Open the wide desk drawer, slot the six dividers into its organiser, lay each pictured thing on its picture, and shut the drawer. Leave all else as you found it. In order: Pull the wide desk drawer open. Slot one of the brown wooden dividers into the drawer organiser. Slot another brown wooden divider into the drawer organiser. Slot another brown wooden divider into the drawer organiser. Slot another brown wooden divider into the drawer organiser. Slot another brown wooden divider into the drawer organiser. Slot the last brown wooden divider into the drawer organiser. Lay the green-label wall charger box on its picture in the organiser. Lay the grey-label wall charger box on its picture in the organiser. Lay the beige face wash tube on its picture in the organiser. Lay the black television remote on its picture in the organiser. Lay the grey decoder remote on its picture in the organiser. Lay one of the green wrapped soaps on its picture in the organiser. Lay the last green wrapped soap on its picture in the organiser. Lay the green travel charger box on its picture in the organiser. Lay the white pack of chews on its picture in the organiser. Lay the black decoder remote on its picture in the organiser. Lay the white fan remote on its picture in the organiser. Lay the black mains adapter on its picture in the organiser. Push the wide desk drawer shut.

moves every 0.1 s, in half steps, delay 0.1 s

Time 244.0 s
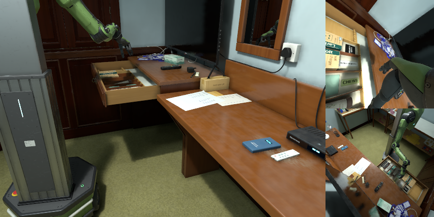C524 R436579687528595488539500592096t515490624i524604625m507603626r490540566e412532596

B522500489
B530500484
B537499480
B544499476
R503500499 B551499474
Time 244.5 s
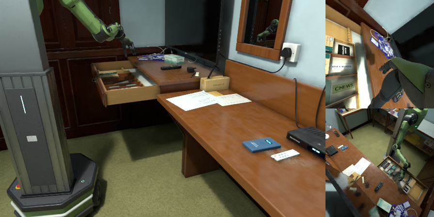C524 R442579695527595486544500590096t515490624i524604625m507603626r490540566e413532605

B556499472
B561498468
B566498465
B570498464
B572498463
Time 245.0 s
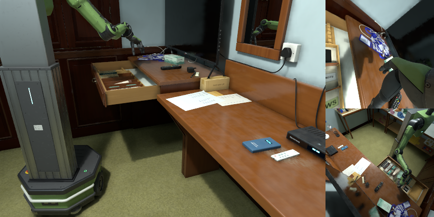C524 R456579713526595484554500584096t515490624i524604625m507603626r490540566e417532625

B573497461
B574497461
B574497462
B574497463
B572497463
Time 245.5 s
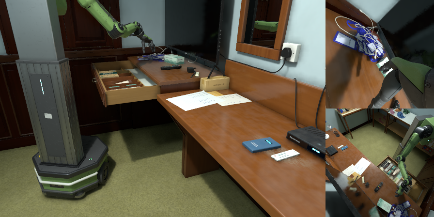C524 R479579734523595480566500575096t515490624i524604625m507603626r490540566e428532656

B568498466
B565498468
B560498469
B555498471
B549499475
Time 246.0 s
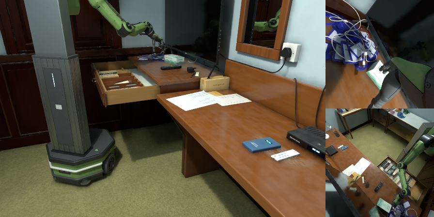C524 R497579747521595477574500567096t515490624i524604625m507603626r490540566e436532673

B543499479
B536499482
R498498499 B528499485
B520499490
B511499494
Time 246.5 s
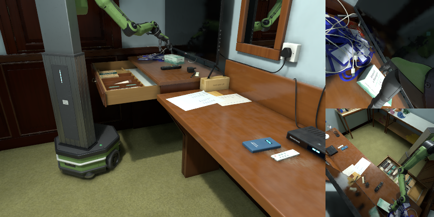C524 R509579755519595476579500562096t515490624i524604625m507603626r490540566e444532686

R498498499500500500500 B504500498
hold
hold
hold
R500500500
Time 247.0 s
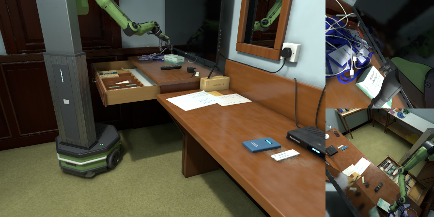C524 R509579756519595476579500561096t515490624i524604625m507603626r490540566e445532688

hold
hold
hold
hold
hold
R520512502
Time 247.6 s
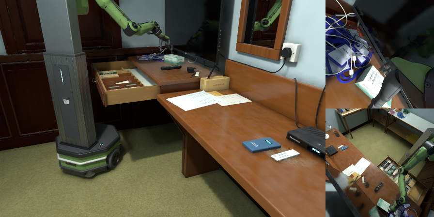C524 R510579755519595476579500561096t515490624i524604625m507603626r490540566e445532688

R537524503502502501500
R553530505502504501500
R554534506503504502500
R544536505
R527540502504500500500
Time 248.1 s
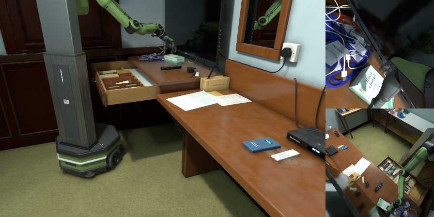C524 R519585757517596476580501559096t515490624i524604625m507603626r490540566e447528695

R513538498504500500500
R504532498503500502500
R501520498
R500506500
hold
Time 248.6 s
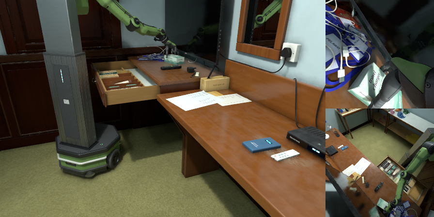C524 R523594757515597479580500559096t515490624i524604625m507603626r490540566e448525701

Rt500506500i500496500m500497499
Rm500496500
Rt500506500i500495500m500495500
Rt500506500i500495500m500495500
Rt500507500i500495500m500495500
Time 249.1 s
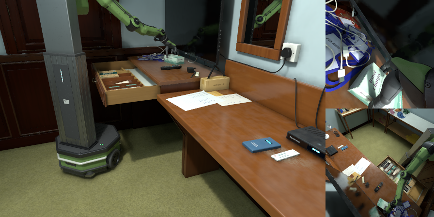C524 R523594757515597479580500559087t515497624i524599625m506599625r490540566e448525701

Rt500501500i500495500m500495500
Rt500506501i500498501m500498500
Rt500515501i499495501m500495500r500500498
Rt500524501i499492501m500492500r500500497
Rt501524500i499489501m500490500r500500497
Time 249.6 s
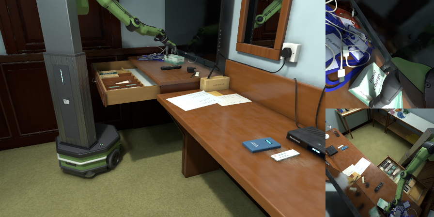C524 R523594757515597479580500559081t515500624i524596626m506595625r490540565e448525701

Rm500489500r500500497
Ri499488501r500500497
Rt501521500
Rr500501497
hold
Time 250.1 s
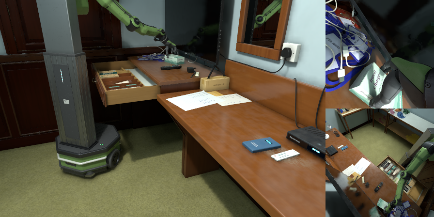C524 R523594757515596479580500559078t515502625i524595626m507595625r490541560e448525701

R499498502
R497484501r500501498
R496468500499500497500
R487460495498500496500
R476460490497502498500
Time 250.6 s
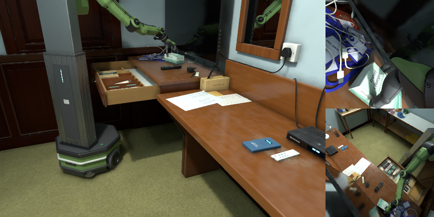C524 R522590757517596478581500559078t515501625i524595626m507595626r490542557e448526699

R466460487497502498500
R461458487497500498500
R465462489497500498500
R473468491497500498500
R485482494
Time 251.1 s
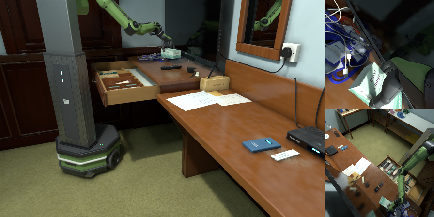C524 R514580753519595475581499559078t515501625i524595626m507595626r490542557e446531689

hold
hold
hold
hold
B495500503
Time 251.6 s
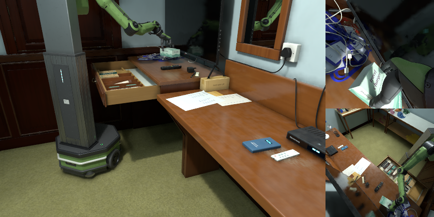C524 R513579753519595475581500559078t515501625i524595626m507595626r490542557e446531687

B486500509
B474500516
B464499522
R496494495 B455499528
B448498533
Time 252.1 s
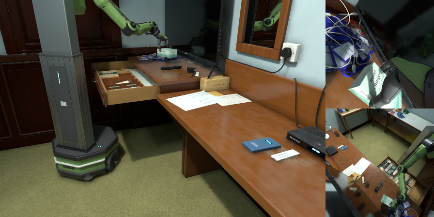C524 R505579751520595475578500563078t515501625i524595626m507595626r490542557e443531682

R499498502 B441498536
B435498540
B431498541
B429497545
B429497545
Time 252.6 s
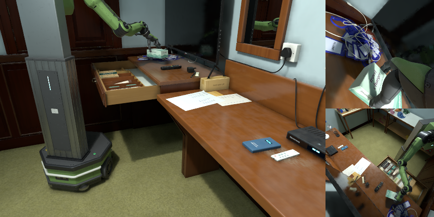C524 R483578741523595479568500573078t515501625i524595626m507595626r490542557e432531665

R499500502500498500500 B430497544
B433497541
R500500500500500500500 B438498539
B443498534
B450498530
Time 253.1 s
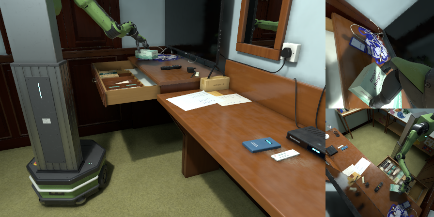C524 R460578726527595483555500584078t515501625i524595626m507595626r490542557e421531641

B459499526
B469499518
R502502501 B480499512
B490499507
hold
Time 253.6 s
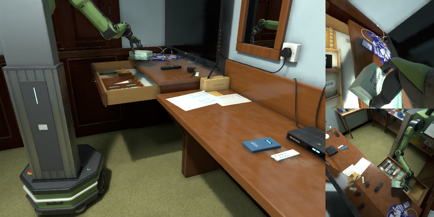C524 R452578718528595485550499587078t515501625i524595626m507595626r490542557e418531632

R500500504
hold
hold
hold
hold
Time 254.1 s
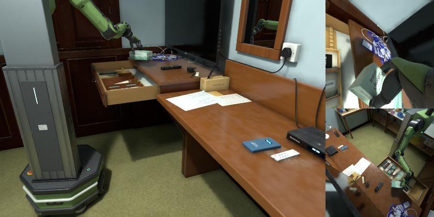C524 R452578719528595485550500587078t515501625i524595626m507595626r490542557e418531632

hold
R480502495498490499500 B500500500
R457504486496480495500
R432504474495470493500
R417504468493462491500
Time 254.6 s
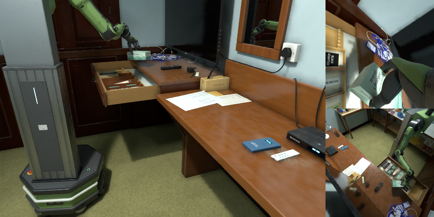C524 R446579717531594486541500591078t515501625i524595626m507595626r490542557e418533629

R408510460493458491500i500489501m499490499r500501499
R408516455494458494500
R408524448496460495500
R410532445496460495500
R412540441497460498500
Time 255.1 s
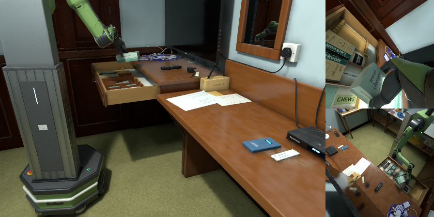C524 R424583706541591495505503600078t515501625i524595626m506595625r490543556e413541613

R415548439498462499500
R419552436502464501500
R423554434503466502500
R431558436503472502500
R441562442502478504500
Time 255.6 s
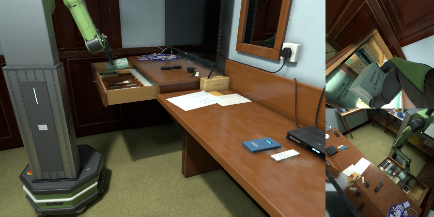C524 R404595690541591510473502596078t515501625i524595626m506595625r490543556e405547593

R461558463501486503500
R480548483
R493528496
hold
R498500499502500501500
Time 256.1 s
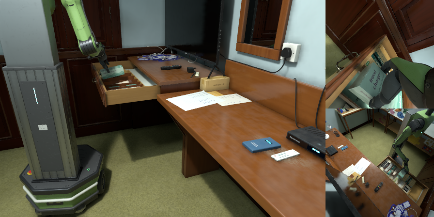C524 R397607683539591513464501593078t515501625i524595626m506595625r490543556e398548584

hold
hold
hold
R502514501
R502528501
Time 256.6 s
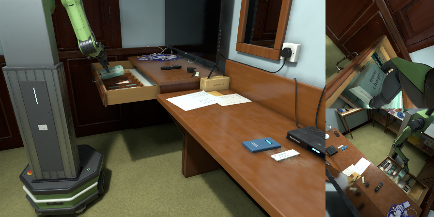C524 R397608683538591514464501593078t515501625i524595626m506595625r490543556e398548584

R500534500497500501500
R499532502
R499532502
R500534500
R501532498
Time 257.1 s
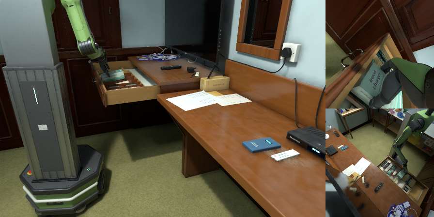C524 R397616684538592513464502593078t515501625i524595626m506595625r490543556e396549586

R500528500500500500500
R498516499
R498506499
hold
hold
Rt500511500i500494501m500495500
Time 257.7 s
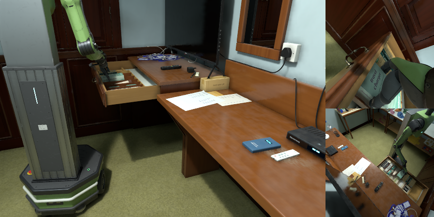C524 R397621683537592513464501593078t515501625i524595625m506595625r490543556e394549587

Rt499500500i501500500m501500500
Rt500499500i500502500m500502500
Rt500498500i500503500m500503500
R500500500500500500500t500497500i500503500m499503500
Ri500503500m500503500
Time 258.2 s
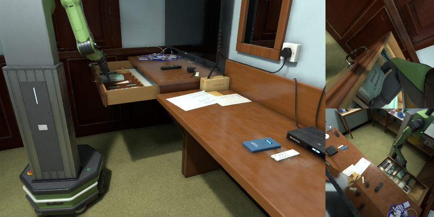C524 R397621683538592513464502593085t515498624i524598625m506598625r490543556e394549587

Rt500497500i500501500r500499502
Rt500498500m500501500r500499505
R500484500t500498500r500499505
R500456500501500498500r500499505
R506438513500506500500t500503500i500499500m500499500r500498506
R515438537500516504500t500511501i500496501m500495500r500499503
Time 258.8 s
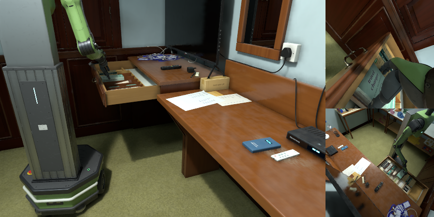C524 R397617683538592513464501593091t515494624i524600625m506600625r490542561e395549586

R529454566501526510500t500505500i500495500r500499503
R541474589500538516500t500503500m500495500
R548486600501544519500t500503499i500491499m500495500
R550482601502546520500t500504500i500496500m500495500
R550474597502546520500t500504500i500495500m501490500
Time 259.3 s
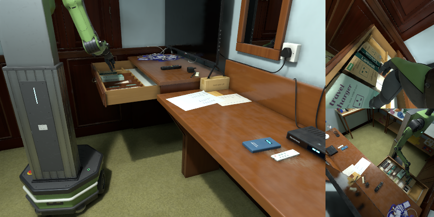C524 R404607700530595504489499599076t515502625i524592625m506593625r490540566e399548602

R549466594504546521500t500505500i500495500m501495500
R550462589505546519500t500510500i500489500m500490500
R551456583505546519500t500505500i500498500m500498500r500500499
R548450577507544520500t500501500i500498500m500498500r500501500
R546446571508544518500t500503500i500495500m500495500r500501500
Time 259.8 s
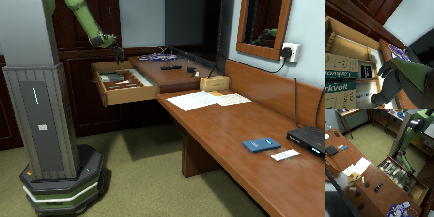C524 R416599724512599498531498595055t515512624i524582626m506582625r490540566e401541629

R541450561506540517500t500510500i500489500m500491500r500500501
R532460544504530514500t500504500i500499500m500498500r500499500
R520474526504518509500t500510499i499496499m500495499r500500498
R508486510502508504500t500503500i500497500m500496500r500500499
Rt500499500i500499500m500499500
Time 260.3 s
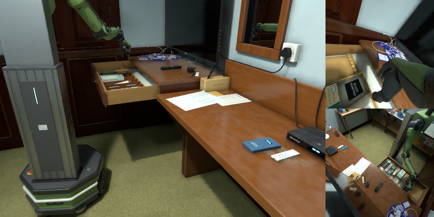C524 R424588738498600501559501581043t515519624i524576625m506577625r490540566e402532645

R501498498t500506499i500496500m500496499
Rt500499500i500499500m500499500r500500501
Rt500507499i500496499m500496499r500500499
Rt500498501i500501500m500501501r500500501
Ri500501500 B503500496
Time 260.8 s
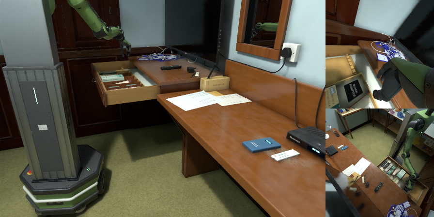C524 R425588738497600501559501580034t515523624i524571625m506571625r490540565e402532645

Rr500500501 B508500488
Rt500499500 B514500477
R502502504500500500500 B519499468
R503502502 B524499460
B529499453
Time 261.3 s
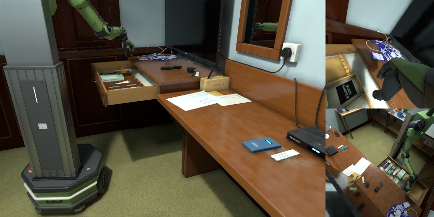C524 R434588738498600502564500577036t515521625i524572625m506572626r490540566e406532645

B534498447
B538498439
R502502501 B542498433
B545497427
B548497421
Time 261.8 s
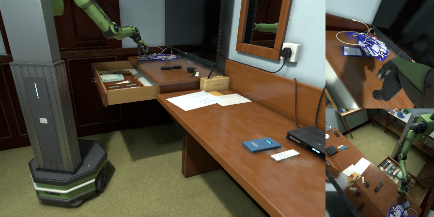C524 R469588731498600502580500560036t515521625i524572625m506572626r490540566e423532647

R501500498 B550496419
B552496417
B552496415
B552496416
R501500498 B552496415
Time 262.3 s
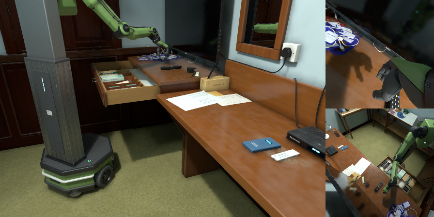C524 R507588713499600502593500536036t515521625i524572625m506573626r490540566e438532645

B552496416
R501500498500500500500 B550496419
B547496424
B544496429
R498498499 B541497435
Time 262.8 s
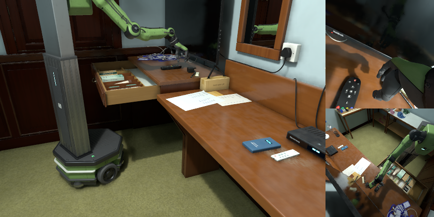C524 R542588681500600502600500507036t515521625i524572625m506573626r490540566e456532637

B537497442
B533497448
B528498455
R498498499 B523498465
R497498501 B517498473
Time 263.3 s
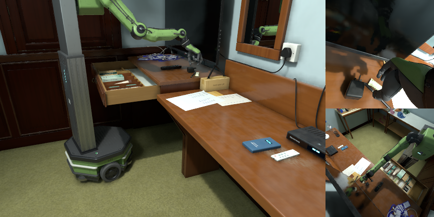C524 R560588653500600503599500486036t515521625i524572625m506573626r490540566e466532628

B512499480
R499498502 B506499490
R499498502
R499498502
hold
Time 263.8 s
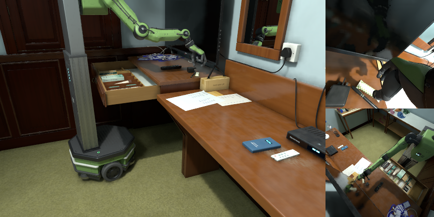C524 R564588646500600503598500480036t515521625i524572625m506573626r490540566e469532626

R500498500500500500500
hold
hold
R500500500
hold
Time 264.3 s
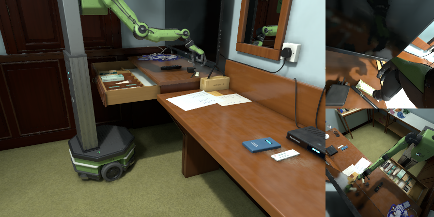C524 R564588645500600503598500480036t515521625i524572625m506573626r490540566e469532626

hold
hold
R500514496502502497500 B500500500
R502528492503502495500
R500534488504502493500
R502530489504502493500
